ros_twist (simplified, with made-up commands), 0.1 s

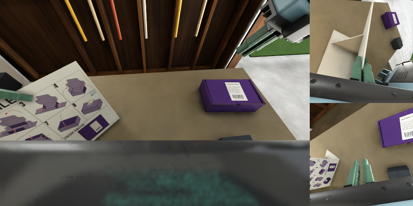R 420 -240 1213, 25 35 -90, 0 -93 -36, 9. L 346 395 1100, 23 -71 -67, -58 -65 49, 3. Base. Head 0 56. Camera 122 0 1400, 56 0 -83, 0 -100 0

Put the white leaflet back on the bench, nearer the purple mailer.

right_twist: {linear: {x: 0.000, y: 0.000, z: 0.000}, angular: {x: 0.00, y: 0.00, z: 0.00}}
right_gripper: {position: 0.009}
left_twist: {linear: {x: -0.003, y: -0.003, z: 0.145}, angular: {x: 0.00, y: 0.00, z: 0.00}}
left_gripper: {position: 0.000}
cmd_vel: {linear: {x: 0.000, y: 0.000}, angular: {z: 0.00}}
head: {pan: 0.00, tilt: 0.00}
